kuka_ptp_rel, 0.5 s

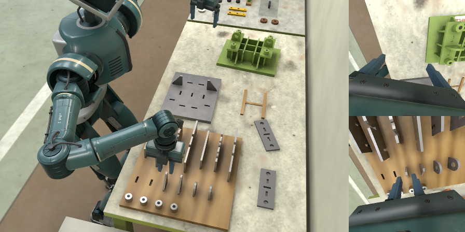R joints 91 75 -84 112 -87 96 -53, 397 -358 947, 0 0 -100, 100 0 0, 26. L joints 0 115 2 108 -66 85 -94, 359 440 1019, -1 1 -100, 93 -36 -1, 110. Torso joints 344. Base. Camera 589 -1012 1875, -17 68 -71, 97 25 0

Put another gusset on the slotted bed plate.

R: PTP_REL {A1 -4.44, A2 0.48, A3 -1.93, A4 0.58, A5 -3.49, A6 -5.55, A7 -0.11}
